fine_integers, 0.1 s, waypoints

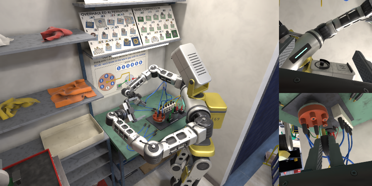R 363 -296 208, -67 -27 -69, 31 -95 7, 14. L 388 38 412, -69 -71 -13, 41 -53 74, 110. Base. Camera 342 911 1043, 4 -86 -52, -100 -5 -1
36338,-29611,20753,26988,3962,-11332,1352,38761,3759,41197,18265,-376,-10915,11000,0,0,0

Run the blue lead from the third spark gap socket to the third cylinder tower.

30830,-28644,14171,26383,4457,-12838,28,38783,3752,41196,18339,-405,-10816,11000,-10,8,1
